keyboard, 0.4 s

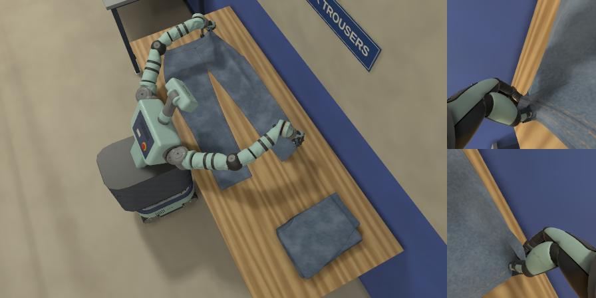R 353 1612 829, 11 96 -27, 90 2 44, 0, tips 15 28 105, 18 42 105, 3 39 107. L -134 1635 1689, -21 90 39, -90 -2 -44, 1, tips 16 -34 104, 17 -52 103, 4 -45 108. Base. Camera 1710, -2 90 45, 100 3 0

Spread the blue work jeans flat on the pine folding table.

R> a17 r24 s7 i2 l1 L> a11 r13 s6 k2 l2 x1
